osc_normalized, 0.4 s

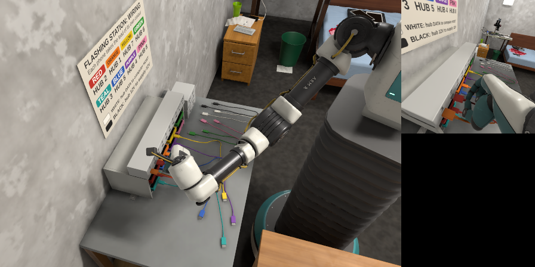R 457 -521 947, 15 -46 -88, -94 -34 1, 0, tips 17 38 107, 19 52 109, 7 45 63, -10 44 56, -22 42 50. Base. Camera 842 -97 1768, -52 -38 -76, -59 81 0

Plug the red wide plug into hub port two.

[0.017, -0.040, 0.008, 0.000, 0.000, 0.000, 1.00, 0.000, 0.000, 0.000, 0.006, 0.000, -0.006, 0.000, 0.000, 0.000, 0.000, 0.000, 0.000, 0.000, 0.000, 0.000, 0.000, 0.000, 0.000]
